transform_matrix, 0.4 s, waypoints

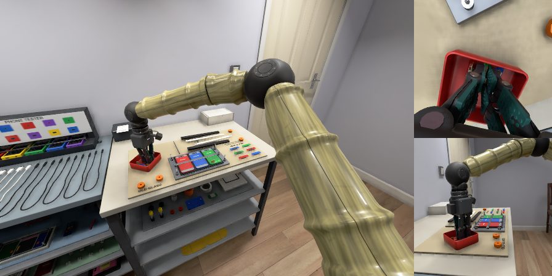R 720 242 34, -1 0 -100, -94 34 1, 7. Camera 141 -5 474, 87 -4 -50, -5 -100 0
matrix: -0.336 -0.942 -0.006 0.720 -0.942 0.336 -0.003 0.242 0.005 0.005 -1.000 0.034; gripper: 0.007

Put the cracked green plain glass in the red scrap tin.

matrix: -0.330 -0.944 -0.005 0.720 -0.944 0.330 0.000 0.241 0.001 0.005 -1.000 0.064; gripper: 0.008
